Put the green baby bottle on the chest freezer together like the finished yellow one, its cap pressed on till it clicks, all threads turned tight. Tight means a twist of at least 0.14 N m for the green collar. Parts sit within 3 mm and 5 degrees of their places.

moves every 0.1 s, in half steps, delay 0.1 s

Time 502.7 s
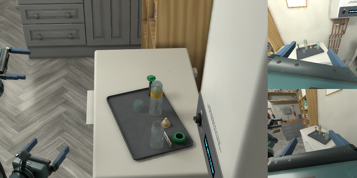C541 R440769489539507592592488462110e436826398 L400772594600508499497528404110e344833631

hold
R500496500 L500496500
R500484500e500484500 L500484500e500484500
R500468500e500468500 L500468500e503468499
R500456500e500456500 L500456500e500456500
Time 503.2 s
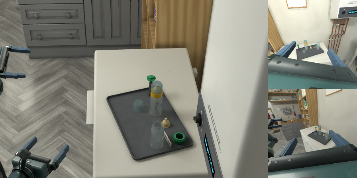C541 R440766489539507592592488462110e436825398 L400769594600508499497528404110e344831631

R500448500e502450504 L500448500e492448502
R500450500e502450504 L500450500e493448500
R500456500e500456500 L500456500e500456500
R500458500e498458499 L500458500e503458499
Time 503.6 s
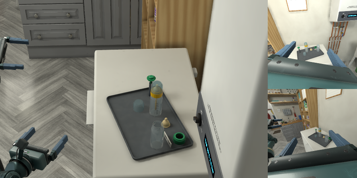C541 R440756489539507592592488462110e436814399 L400758594600508499497528404110e343821631

R500458500e500456500 L500456500e502456501
R500462500e500462500 L500462500e500462500
R500462500e500462500 L500464500e498464499
R500466500e497466498 L500468500e505468499
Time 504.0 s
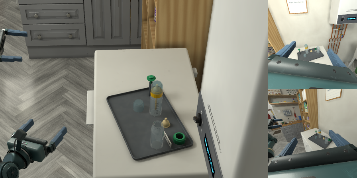C541 R440747489539508592592488462110e436805399 L400749594600508499497528404110e343811631

R500478500e496478495 L500478500e511480497
R500494500 L500492500
hold
hold
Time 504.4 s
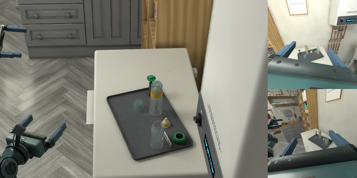C541 R440743489539508592592488462110e436800398 L400745594600508499497528404110e344807630

hold
hold
B501501499
B503504494
B508510486
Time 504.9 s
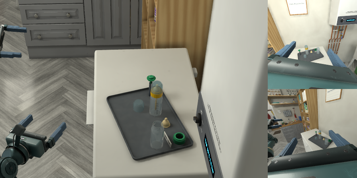C541 R440743489539507592592488462110e436800398 L400745594600508499497528404110e344807631

B513516477
B518521469
B522525462
B525529457
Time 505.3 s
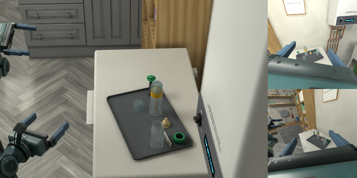C541 R442743490544507590590488457110e433800400 L408745597600508494492528404110e357807638

B527532454
B528533451
B529533450
B529533450
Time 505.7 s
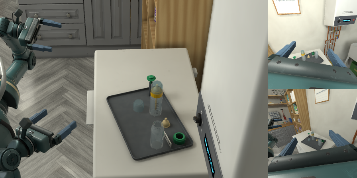C541 R450743492557507582582488444110e428800405 L433745604597508479477528407110e385807651

B528532452
B526530455
B523527460
B519523466
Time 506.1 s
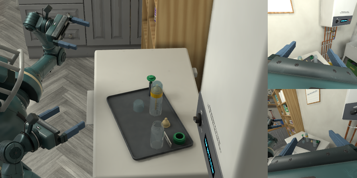C541 R458743494569508572573488432110e423800410 L458745606593508464464528411110e417807660

B515519473
B511513481
B506507489
hold
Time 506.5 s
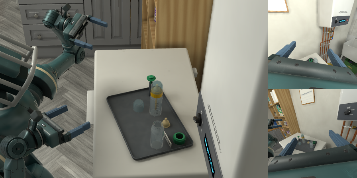C541 R463743494574508566567488426110e420800414 L472745606590508456456528415110e436807663

hold
hold
hold
hold
